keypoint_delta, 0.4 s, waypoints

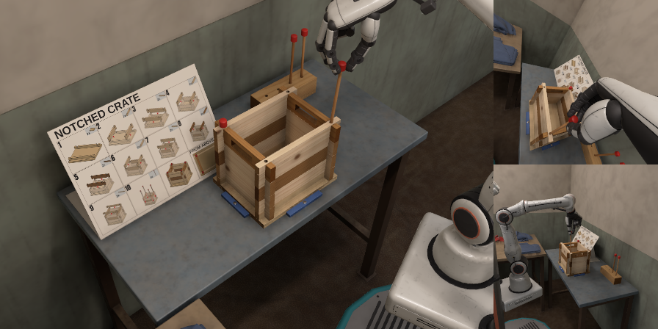R 218 739 1032, -4 100 1, -100 -4 -1, 9, tips 22 51 176, 34 81 178, 9 80 178, -14 61 79, -31 59 72. Base. Camera 1925, 0 72 69, 100 0 0

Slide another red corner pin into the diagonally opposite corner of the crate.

R493565503496499498513500498t503518494i498490496m500493497r499500500l501500500 B500500500
